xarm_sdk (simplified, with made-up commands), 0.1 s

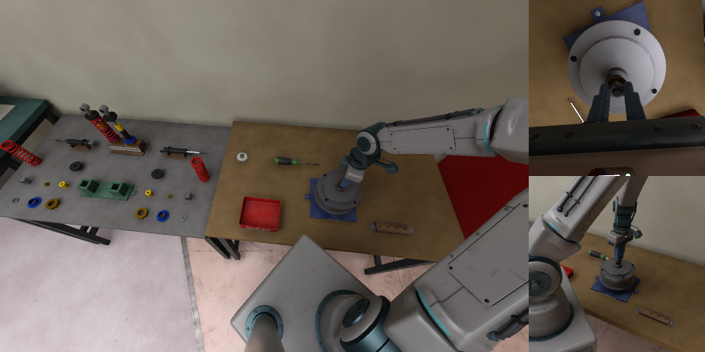R 416 231 159, -1 0 -100, -93 -36 0, 18. Base. Head 44 60. Camera -28 196 791, 36 34 -87, 69 -72 0
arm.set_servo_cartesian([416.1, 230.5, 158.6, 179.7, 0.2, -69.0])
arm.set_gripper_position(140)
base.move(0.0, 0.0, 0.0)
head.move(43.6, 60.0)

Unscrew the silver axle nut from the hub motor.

arm.set_servo_cartesian([415.5, 231.2, 158.3, 180.2, 0.8, -38.0])
arm.set_gripper_position(1)
